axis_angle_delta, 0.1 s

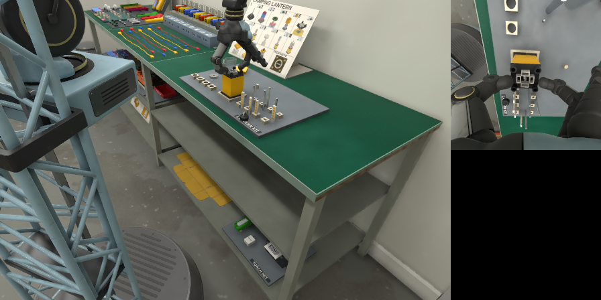R 601 -205 911, 3 0 -100, 82 -57 2, 46, tips 0 -36 158, 30 123 158, 0 34 160, -30 122 160. Camera -335 -523 1288, 75 27 -60, 36 -93 2

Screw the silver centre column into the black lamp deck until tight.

position: 0.0 0.0 0.2; gripper: 4.7; thumb: 0.0 0.0 0.0; index: 0.0 0.1 -0.1; middle: 0.0 0.0 0.0; ring: 0.0 0.3 -0.3
